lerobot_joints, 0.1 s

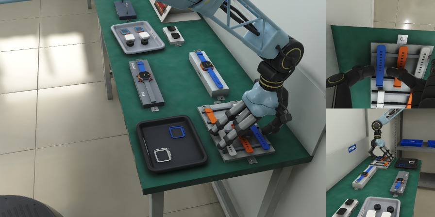R joints 42 73 30 64 -38 52 -168, 815 -390 21, 0 -1 -100, -95 32 0, 26, tips 0 -26 158, 30 125 157, 0 24 160, -30 124 157. Torso joints 608. Camera 183 -830 712, 43 63 -64, 84 -55 2
{"j1.pos": 42.2, "j2.pos": 73.4, "j3.pos": 30.3, "j4.pos": 63.6, "j5.pos": -38.3, "j6.pos": 51.9, "j7.pos": -168.4, "grip.pos": 17, "thumb_x.pos": 0.0, "thumb_y.pos": -25.8, "thumb_z.pos": 157.8, "index_x.pos": 30.3, "index_y.pos": 124.6, "index_z.pos": 156.9, "middle_x.pos": 0.0, "middle_y.pos": 23.7, "middle_z.pos": 160.4, "ring_x.pos": -30.3, "ring_y.pos": 124.3, "ring_z.pos": 157.0, "t1.pos": 607.8}

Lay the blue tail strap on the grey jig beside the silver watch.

{"j1.pos": 42.2, "j2.pos": 73.5, "j3.pos": 30.3, "j4.pos": 63.6, "j5.pos": -38.3, "j6.pos": 51.8, "j7.pos": -168.4, "grip.pos": 15, "thumb_x.pos": 0.0, "thumb_y.pos": -23.8, "thumb_z.pos": 157.8, "index_x.pos": 30.3, "index_y.pos": 124.9, "index_z.pos": 156.6, "middle_x.pos": 0.0, "middle_y.pos": 20.1, "middle_z.pos": 160.3, "ring_x.pos": -30.3, "ring_y.pos": 124.6, "ring_z.pos": 156.8, "t1.pos": 607.8}
